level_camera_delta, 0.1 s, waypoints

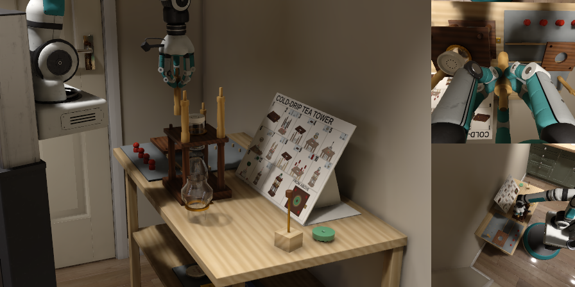R -118 397 1808, 0 100 1, 51 -1 86, 16, tips 0 -16 145, 16 -5 145, 9 13 145, -9 13 146, -15 -4 145. Base. Camera 715, 0 31 95, 100 0 0

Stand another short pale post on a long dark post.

R488491456499504500498t500523484i468510474m480473474r520472473l533510474 B500501500
